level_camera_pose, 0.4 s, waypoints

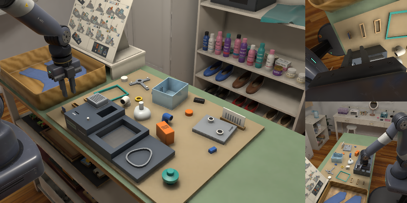R -322 594 962, 0 100 0, 70 0 72, 25. Base. Camera 716, -1 56 83, 100 2 0
R419649490500600500570500572025 B500500500

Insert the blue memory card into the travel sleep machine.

R410660493500600500569500572014
